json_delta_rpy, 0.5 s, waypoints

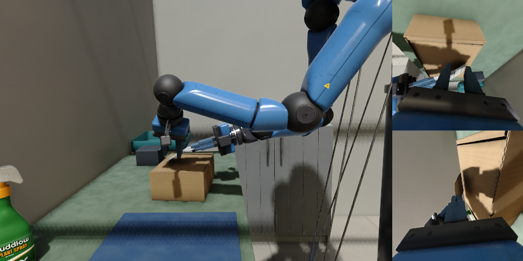R 552 1 135, 97 9 -23, -23 2 -97, 0. L 614 69 140, 10 -55 -83, 97 -13 20, 33. Base. Camera 479 854 329, 8 -98 -16, -100 -7 -6

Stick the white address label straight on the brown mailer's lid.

{"right": {"position": {"x": -6.3, "y": 5.9, "z": -21.6}, "rotation": {"roll": 0.3, "pitch": 3.8, "yaw": -1.7}}, "left": {"position": {"x": 21.0, "y": -23.6, "z": 5.7}, "rotation": {"roll": 0.0, "pitch": -0.5, "yaw": 0.0}}, "base": {"forward": -0.1, "left": -0.1, "turn_left": 0.0}}
